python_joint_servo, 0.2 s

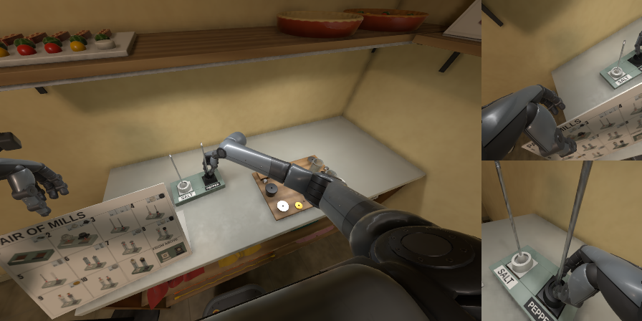R joints 43 28 -47 78 62 -53 23, 634 -10 85, -27 34 -90, 89 45 -9, 2, tips 17 32 123, 24 57 125, 6 45 64, -14 43 57. L joints 57 115 -55 114 -78 72 -146, 433 356 337, -34 -9 -94, -90 -26 35, 59, tips 17 -9 124, 27 -85 125, 6 -85 125, -16 -85 121. Torso joints 773. Base. Head -16 47. Camera 127 -22 677, 66 -19 -73, -28 -96 0
right.servo_j([0.751, 0.496, -0.819, 1.365, 1.084, -0.920, 0.395])
right.gripper.move(0.002)
right.move_thumb(0.017, 0.032, 0.123)
right.move_index(0.024, 0.057, 0.125)
right.move_middle(0.006, 0.045, 0.064)
right.move_ring(-0.014, 0.043, 0.057)
left.servo_j([0.991, 2.008, -0.953, 1.985, -1.370, 1.255, -2.541])
left.gripper.move(0.059)
left.move_thumb(0.017, -0.009, 0.124)
left.move_index(0.027, -0.085, 0.125)
left.move_middle(0.006, -0.085, 0.125)
left.move_ring(-0.016, -0.085, 0.121)
torso.move(0.773)
base.move(0.000, 0.000, 0.000)
head.move(-0.280, 0.820)

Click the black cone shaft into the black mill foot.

right.servo_j([0.746, 0.491, -0.822, 1.359, 1.081, -0.913, 0.392])
right.gripper.move(0.000)
right.move_thumb(0.021, 0.051, 0.117)
right.move_index(0.022, 0.039, 0.117)
right.move_ring(-0.013, 0.043, 0.057)
left.gripper.move(0.060)
